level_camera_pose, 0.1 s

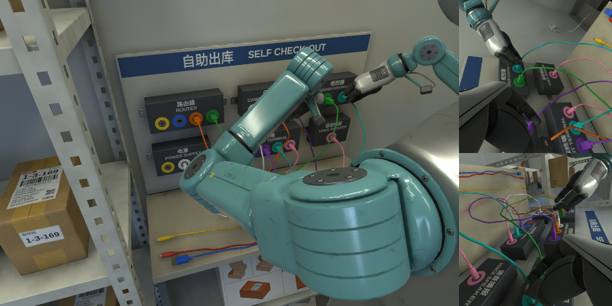R 361 347 822, -19 77 61, -96 0 -29, 0, tips 17 39 124, 17 54 125, 6 44 66. L 161 338 693, -38 81 44, -76 0 -65, 12, tips 15 -28 124, 15 -66 125, 7 -43 74. Base. Camera 625, -1 54 84, 100 2 0
R590587456481577561404500471000t500500500i500500500m500500500 L540584423462581544424500435012t500500500i500500500m500500500 B500500500

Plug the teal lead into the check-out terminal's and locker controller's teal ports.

R590587456482577561404500472010t497489500i499511500m500500506 L537585420462581544424500435012
